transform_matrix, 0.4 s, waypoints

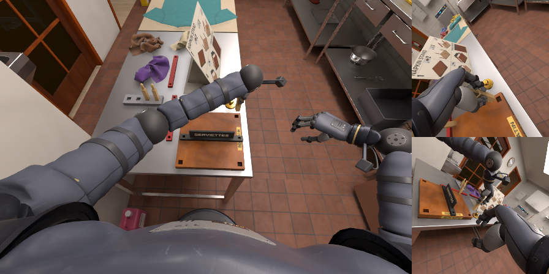R 449 -299 172, 25 33 -91, 55 73 42, 34, tips 15 22 125, 24 71 126, 6 72 125, -10 40 66, -21 39 60. L 615 -98 149, -1 0 -100, -100 -5 1, 10, tips 15 -33 124, 24 -56 124, 7 -59 125, -10 -43 56, -22 -42 51. Base. Head 5 60. Camera 117 4 675, 50 4 -87, 9 -100 0
right matrix: -0.799 0.546 0.254 0.449 0.602 0.725 0.334 -0.299 -0.002 0.419 -0.908 0.172; gripper: 0.034; thumb: 0.015 0.022 0.125; index: 0.024 0.071 0.126; middle: 0.006 0.072 0.125; ring: -0.010 0.040 0.066; little: -0.021 0.039 0.060
left matrix: 0.051 -0.999 -0.009 0.615 -0.999 -0.051 0.001 -0.098 -0.001 0.008 -1.000 0.149; gripper: 0.010; thumb: 0.015 -0.033 0.124; index: 0.024 -0.056 0.124; middle: 0.007 -0.059 0.125; ring: -0.010 -0.043 0.056; little: -0.022 -0.042 0.051
base: 0.000 0.000 0.000
head: 0.087 1.047

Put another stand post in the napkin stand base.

right matrix: -0.799 0.545 0.254 0.449 0.602 0.726 0.334 -0.298 -0.003 0.419 -0.908 0.173; thumb: 0.015 0.022 0.124; index: 0.024 0.072 0.125; ring: -0.010 0.040 0.065
left matrix: 0.050 -0.999 -0.007 0.616 -0.999 -0.050 -0.006 -0.102 0.005 0.007 -1.000 0.118; gripper: 0.000; thumb: 0.014 -0.044 0.120; index: 0.023 -0.053 0.124; middle: 0.006 -0.050 0.121; little: -0.021 -0.041 0.052
head: 0.088 1.047
